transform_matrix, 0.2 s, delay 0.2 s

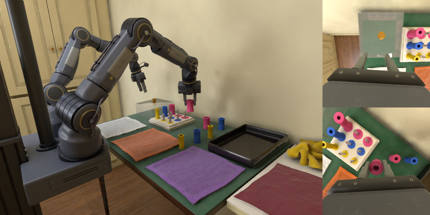R 634 -142 145, 25 23 -94, 67 -74 -1, 37. L 595 255 178, 26 -2 -97, -9 -100 0, 53. Base. Camera -96 -868 412, 57 77 -27, 79 -61 -7
right matrix: 0.700 0.670 0.247 0.634 0.629 -0.742 0.231 -0.142 0.338 -0.006 -0.941 0.145; gripper: 0.037
left matrix: 0.962 -0.090 0.259 0.595 -0.087 -0.996 -0.024 0.255 0.260 0.000 -0.966 0.178; gripper: 0.053
base: 0.000 0.000 0.000

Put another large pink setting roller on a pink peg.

right matrix: 0.656 0.717 0.235 0.660 0.674 -0.697 0.245 -0.062 0.339 -0.002 -0.941 0.144; gripper: 0.034
left matrix: 0.962 -0.090 0.259 0.595 -0.086 -0.996 -0.024 0.256 0.260 0.001 -0.966 0.178
